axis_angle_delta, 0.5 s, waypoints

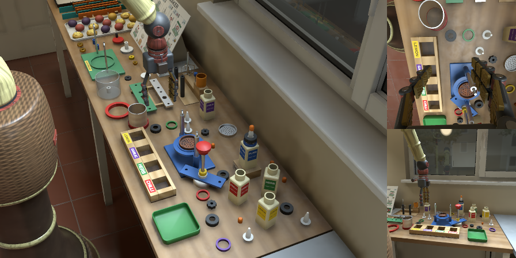R 570 46 1042, 0 0 -100, 96 29 0, 82. Base. Camera 515 -1274 2001, 10 76 -64, 99 -12 1

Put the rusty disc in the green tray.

position: 9.0 -11.2 0.0; rotation: -0.97 -0.25 0.04 0.5
base: 0.0 0.0 0.0
